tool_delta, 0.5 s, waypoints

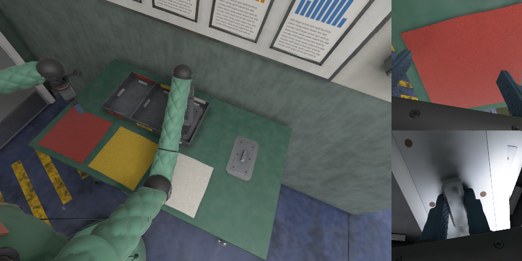R 8 841 657, 1 100 0, 100 -1 -5, 22. L -494 793 581, 0 100 0, 67 0 -74, 110. Base. Camera 1735, 8 86 51, 100 -10 0

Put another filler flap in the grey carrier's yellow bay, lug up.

R515381511501500536478 L500500500 B500500500
